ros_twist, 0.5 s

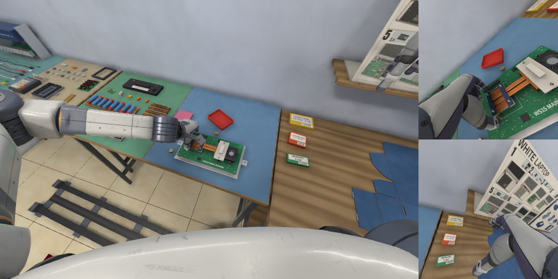R 410 -450 366, 0 0 -100, 62 -79 0, 96, tips 15 -12 123, 21 106 124, 4 106 125, -13 107 122, -28 104 102. L 497 31 49, 3 -2 -100, -90 44 -4, 47, tips 15 -4 124, 15 -89 125, 6 -44 74, -10 -40 66, -21 -39 60. Base. Head -5 54. Camera 123 -6 563, 59 -5 -81, -9 -100 0

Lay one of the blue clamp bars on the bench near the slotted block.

right_twist: {linear: {x: 0.000, y: 0.000, z: 0.000}, angular: {x: 0.00, y: 0.00, z: 0.00}}
right_gripper: {position: 0.096}
right_thumb: {thumb_x: 0.000, thumb_y: 0.000, thumb_z: 0.000}
right_index: {index_x: 0.000, index_y: 0.000, index_z: 0.000}
right_middle: {middle_x: 0.000, middle_y: 0.000, middle_z: 0.000}
right_ring: {ring_x: 0.000, ring_y: 0.000, ring_z: 0.000}
right_little: {little_x: 0.000, little_y: 0.000, little_z: 0.000}
left_twist: {linear: {x: 0.000, y: 0.000, z: 0.000}, angular: {x: 0.00, y: 0.00, z: 0.00}}
left_gripper: {position: 0.022}
left_thumb: {thumb_x: 0.000, thumb_y: -0.018, thumb_z: 0.000}
left_index: {index_x: 0.000, index_y: 0.026, index_z: 0.000}
left_middle: {middle_x: 0.000, middle_y: 0.000, middle_z: 0.000}
left_ring: {ring_x: 0.000, ring_y: 0.000, ring_z: 0.000}
left_little: {little_x: 0.000, little_y: 0.000, little_z: 0.000}
cmd_vel: {linear: {x: 0.000, y: 0.000}, angular: {z: 0.000}}
head: {pan: 0.00, tilt: 0.00}
